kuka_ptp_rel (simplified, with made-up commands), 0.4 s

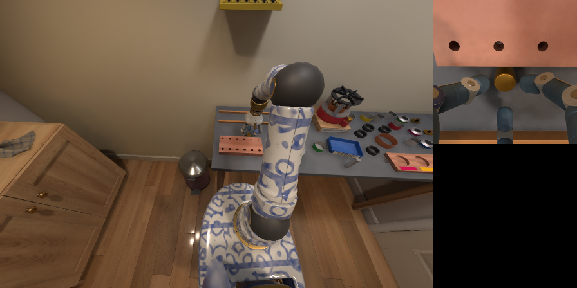R joints 7 30 -2 105 2 45 -64, 513 -67 39, 1 0 -100, 59 81 1, 35, tips 0 -26 147, 22 13 146, -22 13 147. Torso joints 537. Base. Camera 11 147 672, 56 -3 -83, -5 -100 0

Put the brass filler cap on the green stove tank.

PTP_REL {A1 0.08, A2 0.83, A3 0.10, A4 1.20, A5 0.03, A6 -2.03, A7 -0.05}
GRIP(23.9)
SET_thumb({thumb_x 0.0, thumb_y 2.9, thumb_z -0.1})
SET_index({index_x -1.2, index_y -0.9, index_z 0.9})
SET_middle({middle_x 2.1, middle_y -1.2, middle_z -0.3})
